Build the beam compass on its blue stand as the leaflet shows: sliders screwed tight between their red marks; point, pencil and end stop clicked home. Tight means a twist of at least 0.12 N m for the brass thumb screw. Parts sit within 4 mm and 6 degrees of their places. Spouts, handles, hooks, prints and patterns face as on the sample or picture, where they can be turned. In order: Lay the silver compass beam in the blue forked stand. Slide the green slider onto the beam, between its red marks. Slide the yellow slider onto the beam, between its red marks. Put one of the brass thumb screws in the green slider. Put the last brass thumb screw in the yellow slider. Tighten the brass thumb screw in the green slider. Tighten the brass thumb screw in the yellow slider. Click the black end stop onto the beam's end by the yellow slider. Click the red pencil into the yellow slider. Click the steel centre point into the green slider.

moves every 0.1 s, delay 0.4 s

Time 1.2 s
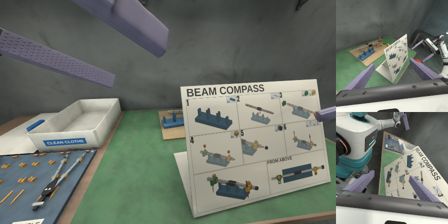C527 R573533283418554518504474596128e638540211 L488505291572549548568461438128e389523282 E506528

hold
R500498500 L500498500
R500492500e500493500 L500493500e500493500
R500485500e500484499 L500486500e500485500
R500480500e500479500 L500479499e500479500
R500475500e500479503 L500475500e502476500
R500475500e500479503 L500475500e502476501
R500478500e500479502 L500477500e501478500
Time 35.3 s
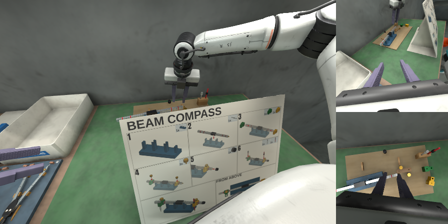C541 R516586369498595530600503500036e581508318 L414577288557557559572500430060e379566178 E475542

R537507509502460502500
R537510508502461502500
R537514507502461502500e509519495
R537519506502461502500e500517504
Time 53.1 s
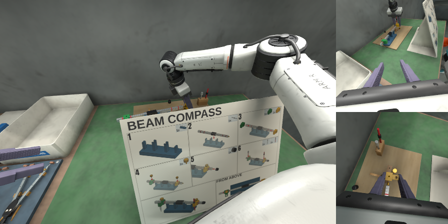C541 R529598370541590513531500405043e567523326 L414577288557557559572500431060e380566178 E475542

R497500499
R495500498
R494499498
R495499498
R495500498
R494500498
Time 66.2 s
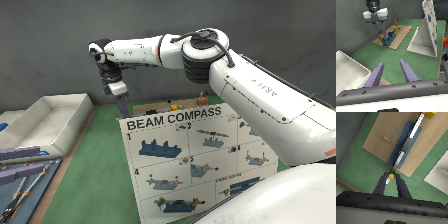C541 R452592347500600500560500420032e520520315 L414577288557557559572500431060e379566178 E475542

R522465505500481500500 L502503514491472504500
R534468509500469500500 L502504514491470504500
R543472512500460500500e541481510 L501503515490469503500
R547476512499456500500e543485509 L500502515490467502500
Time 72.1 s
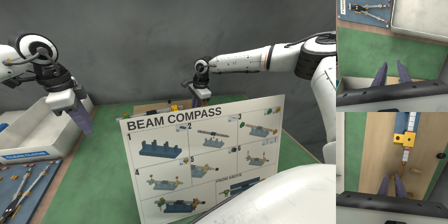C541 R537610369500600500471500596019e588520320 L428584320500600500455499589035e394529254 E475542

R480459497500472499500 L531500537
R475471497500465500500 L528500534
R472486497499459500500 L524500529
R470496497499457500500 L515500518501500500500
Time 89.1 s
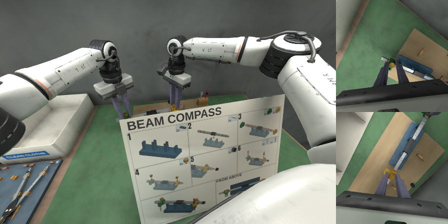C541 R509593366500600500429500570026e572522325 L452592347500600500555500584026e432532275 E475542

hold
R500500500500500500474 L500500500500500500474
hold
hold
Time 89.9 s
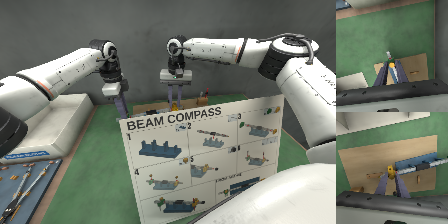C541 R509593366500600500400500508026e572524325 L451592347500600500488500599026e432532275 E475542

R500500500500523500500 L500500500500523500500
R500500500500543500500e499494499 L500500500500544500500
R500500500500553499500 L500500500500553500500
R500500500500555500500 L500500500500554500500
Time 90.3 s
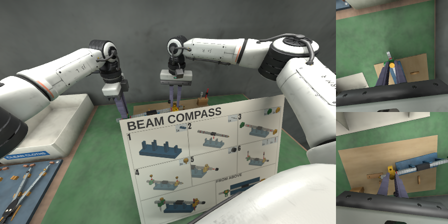C541 R509593366500600500400500509018e572524325 L451592347500600500488500599018e432532275 E475542

R500500500500554500500 L500500499500554500500
R500500500500554500500 L500500499500555500500
R500500499500555500500 L500500499500555500500
R500500499500555500500e499494499 L500500500500554500500
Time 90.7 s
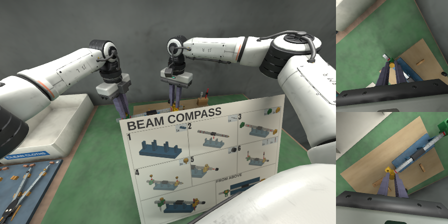C541 R509593366500600500419500559018e571522325 L451592347500600500542500591018e432532275 E475542

R500500499500555500500 L500500500500555500500
R500500500500555500500 L500500499499555500500
R500500500500554500500 L500500499499555500500
R500500500500554500500e497493499 L500500499500554500500
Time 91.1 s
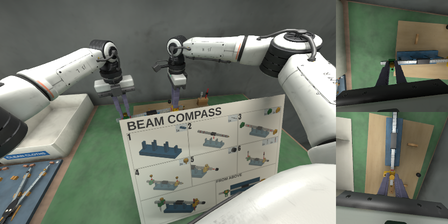C541 R509593366500600500488500599018e572521325 L452592347500600500595500531018e432532275 E475542

R500500500500555499500 L500500499500554500500
R500500500500555499500 L500500500500555500500
R500500500500555500500 L500500500499555500500
R500500500500555500500 L500500500499555500500
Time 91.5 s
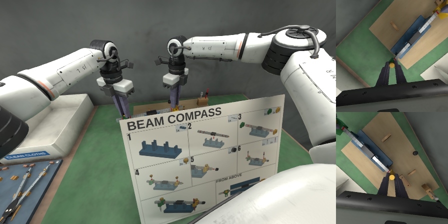C541 R509593366500600500565500576018e571519325 L451592347500600500587500451018e432532275 E475542

R500500500500554500500 L500500500500555500500
R500500500500554500500e497491498 L500500500500555500500
R500500500500555500500 L500500500500554500500
R500500500500555499500 L500500500500554500500
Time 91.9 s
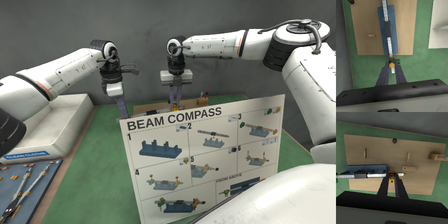C541 R509593366500600500600500503018e570517324 L452592347500600500524500403018e432532275 E475542

R500500500500554499500 L500500500500555500500
R500500500500554500500 L500500500500555500500
R500500500500555500500 L500500500500554500500
R500500500500551500500 L501500500500551500500
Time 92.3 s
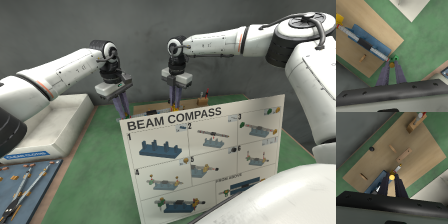C541 R509593366500600500570500429018e569514323 L451592347500600500445500417018e432532275 E475542

R500500500500532500500 L500500500500532500500
L500500500500511500500
R500500500500502500500
hold
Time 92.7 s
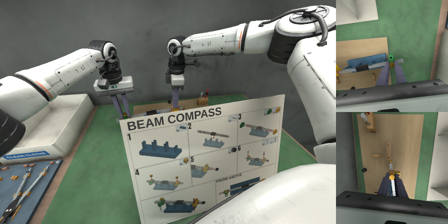C541 R509593366500600500496500400018e568511323 L451593347500600500401500484018e431532275 E475542

L500500500500500500500
R500500500500499500510 L500500500500500500510
R500500500500500500507 L500500500500500500508
R500500500500500500500
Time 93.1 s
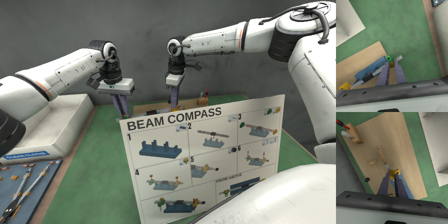C541 R509593366500600500468500405018e568510322 L451593347500600500401500512018e431532275 E475542

hold
R500500500500496500500 L500500500500496500500
R500500500500477500500 L500500500500477500500
R500500500500457500500e501503501 L500500500500457500500
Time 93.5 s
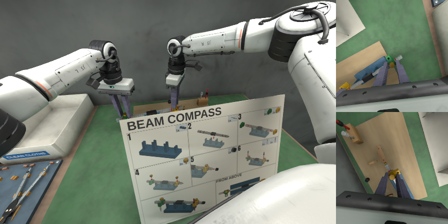C541 R509593366500600500468500405028e568510322 L452593347500600500401500512028e431532275 E475542

R500500500500448500500 L500500500500448500500
R500500500500445500500 L500500500500446500500
R500500500500445500500 L500500500500445500500
R500500500500445500500 L500500500500445500500
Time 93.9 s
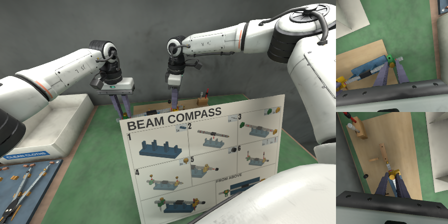C541 R509593366500600500491500400025e568511323 L452593347500600500401500488026e431532275 E475542

R500500500500446500500 L500500500500445500500
R500500500500446500500 L500500500500445500500
R500500500500445500500e501504501 L500500500500445500500
R500500500500445500500 L500500500500446500500
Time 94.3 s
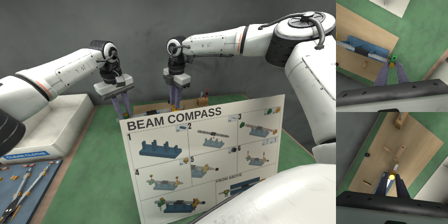C541 R509593366500600500567500426025e569514323 L452593347500600500440500420026e431532275 E475542

R500500500500445500500 L500500500500446500500
R500500500500446501500 L500500500500445500500
R500500500500446501500e502503501 L500500500500445500500
R500500500500445500500 L500500500500446500500
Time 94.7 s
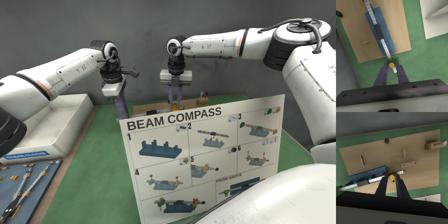C541 R509593366501600500600499499025e570516324 L451592347500600500519500402026e432532275 E475542

R500500500500445500500 L500500500500446500500
R500501500500446500500 L500500500500445500500
R500500500500446500500 L500500500500445500500
R500500500500445500500e499502501 L500500500500445500500
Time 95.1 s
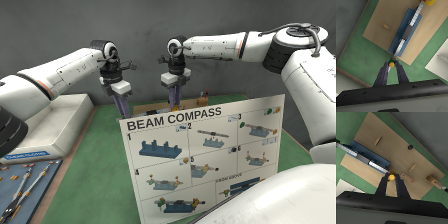C541 R509593366500600500569500572025e571518324 L451593347500600500585500447026e432532275 E475542

R500500500500445500500 L500500500500445501500
R500500500500445500500 L500500500500446501500
R500500500500445500500 L501500500500446500500
R500500500500446500500 L500500500500445500500
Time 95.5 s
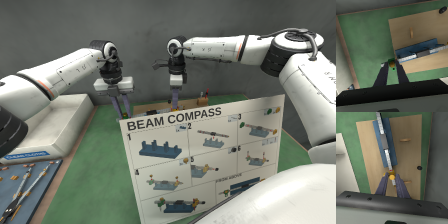C541 R509593366500600500494500600025e572521325 L451593347500600499596500527026e432531275 E475542

R500500500500446500500 L500500500500445500500
R500500500500449500500e498500501 L500500500500449500500
R501500500500468499500 L500500500500468500500
hold
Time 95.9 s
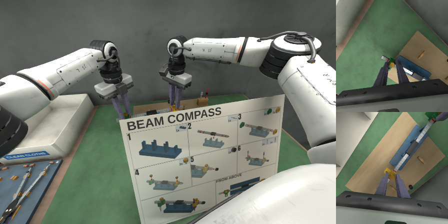C541 R509593366500600500422500563025e572522325 L452593347500600500546500589026e432531275 E475542

R500500500500498500500
R500501500500500500474 L500500500500500500474
hold
hold
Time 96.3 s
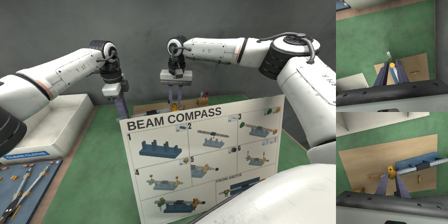C541 R509593366500600500400500509025e572523325 L452593347501600500488500599026e432531275 E475542

hold
hold
hold
R500500500500504500500 L500500500500504500500
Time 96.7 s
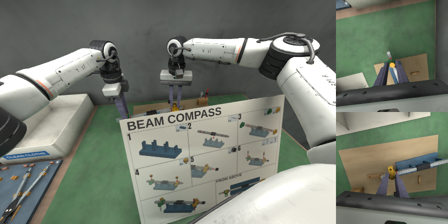C541 R509593366500600500400500509019e572523325 L452593347501600500488500599020e432531275 E475542

R500500500500523500500 L500500500500523500500
R500500500500543500500 L500500500500544500500
R500500500500552500500 L500500500500553500500
R500500500500554500500 L500500500500554500500
R500500500500555500500e499494499 L500500500500554500500
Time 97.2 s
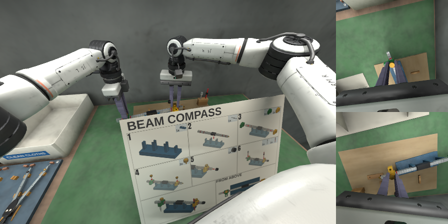C541 R509593366500600500401500516018e572523325 L452593347501600500495500600019e432531275 E475542

R500500500500555500500 L500500500500555500500
R500500500500555500500 L500500500500555500500
R500500500500555500500 L500500500500555500500
R500500500500554500500 L500500500500555500500
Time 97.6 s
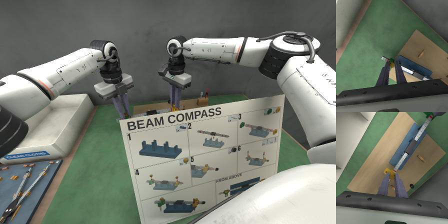C541 R509593366500600500441500581018e572523325 L451593347500600499567500574019e433531275 E475542

R500500500500554500500e499493498 L500500500500554499500
R500500500500555500500 L500500500500554499500
R500500500500555499500 L500500500500555500500
R500500500500555499500 L500500500500555500500
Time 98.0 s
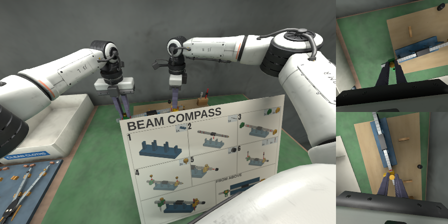C541 R509593366500600499519501598018e571521325 L451593347499600500600501501019e433531275 E475542

R500500500501555500500 L500500500500555500500
R500500500501554500500 L500500500500555500500
R500500500500554500500e497493499 L500500500500554500500
R500500500499555500500 L500500500500554500500
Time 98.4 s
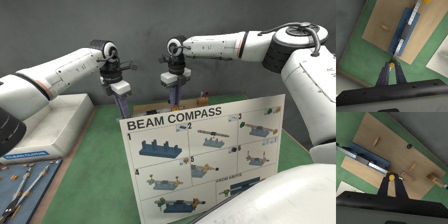C541 R509593366500600499585500552018e571518324 L451592347500600500569500427019e432531275 E475542

R500500500500555500500 L500500500500555500500
R500500500500555499500 L500500500499555500500
R500500500500554499500 L500500500499554500500
R500500500500554500500e496491498 L500500499500555500500
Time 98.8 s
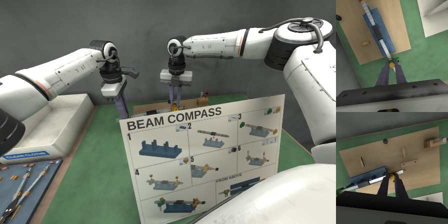C541 R509593366500600500596500473018e570516324 L451593347500600501493501400019e431531275 E475542

R500500500500555500500 L500500499500555500500
R500500500500555500500 L500500500500555500500
R500500500500551500500 L500500500500551500500
R500500500500532500500 L500500500500532500500
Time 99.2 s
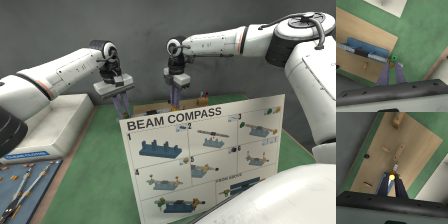C541 R509593366500600500546500411018e569514323 L451593347500600500422500437019e432532275 E475542

hold
hold
hold
hold
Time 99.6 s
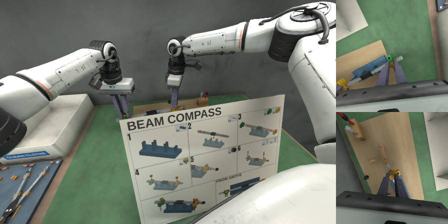C541 R509593366500600500472500404018e568510322 L451593347501600500400501508019e432532275 E475542

hold
hold
hold
R500500500500500500510 L500500500500500500510
R500500500500500500507 L500500500500500500507
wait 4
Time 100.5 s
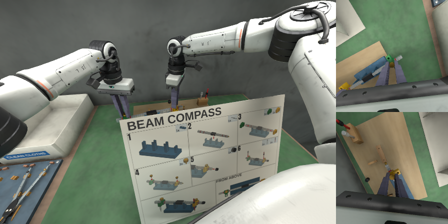C541 R509593366500600500468500405018e568510322 L451593347501600500401501512019e432532275 E475542

R500500500500488500500 L500500500500488500500
R500500500500466500500 L500500500500466500500
R500501500500450500500 L500500500500450500500
R500500500500445500500 L500500500500445500500
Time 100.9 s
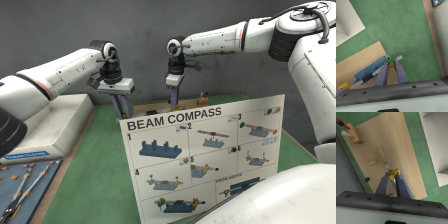C541 R509593366500600500468500405025e568510322 L451593347501600500401501512026e432532275 E475542

R500500500500445500500 L500500500500445500500
R501500501500445500500e501504501 L500500500500445500500
R500500500500445500500 L500500500500444500500
R499500500500445500500 L500500500500444500500
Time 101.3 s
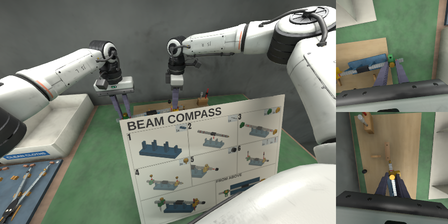C541 R509593366500600500512500401025e569512323 L451593347501600500405501469026e432532275 E475542

R500500500500445500500 L500500500500445500500
R501500500500444500500 L500500500500445500500
R500500500500444500500 L500500500500445500500
R500500500500445500500e501503501 L500500500500445500500
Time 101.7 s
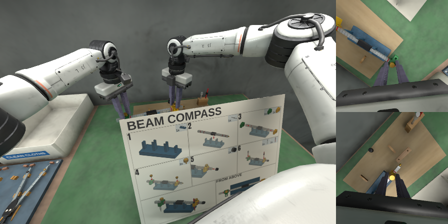C541 R509593366500600500581500442025e570514324 L452593347500600500460500408026e432531275 E475542

R500500500500445500500 L500500500500444500500
R500501500500445500500 L500500500500444500500
R500501500500445501500 L500501500500445500500
R500500500499445500500 L500500500500445500500
